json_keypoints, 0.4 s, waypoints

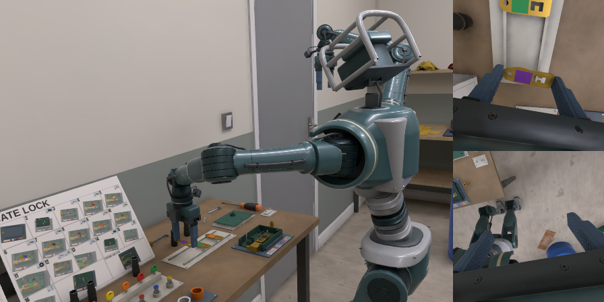R 311 -358 504, 0 0 -100, 0 -100 0, 110. L 511 330 66, 0 0 -100, -99 12 0, 73. Base. Camera -287 1182 595, 57 -79 -21, -82 -58 -5
{"right": {"points": [311.1, -357.6, 624.3, 311.1, -292.7, 504.3, 311.0, -422.7, 504.4]}, "left": {"points": [510.0, 329.7, 186.0, 464.6, 335.4, 65.8, 556.5, 324.1, 66.2]}, "base": [0.0, 0.0, 0.000]}

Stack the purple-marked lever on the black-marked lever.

{"right": {"points": [311.2, -358.2, 624.5, 311.2, -293.2, 504.5, 311.2, -423.2, 504.4]}, "left": {"points": [454.2, 248.4, 184.8, 419.6, 274.5, 64.5, 490.9, 222.0, 65.1]}}
